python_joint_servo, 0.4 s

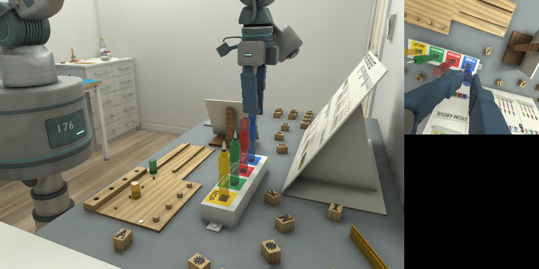R joints -1 56 61 2 62 1, 746 25 162, 0 2 -100, 1 100 2, 17. Torso joints 250. Base. Camera 915 -613 336, -40 85 -34, 91 42 -2
arm.servo_j([-0.026, 0.980, 1.067, 0.027, 1.086, 0.021])
arm.gripper.move(0.017)
torso.move(0.250)
base.move(0.000, 0.000, 0.000)

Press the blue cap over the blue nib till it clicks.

arm.servo_j([-0.025, 0.980, 1.070, 0.027, 1.080, 0.019])
arm.gripper.move(0.009)
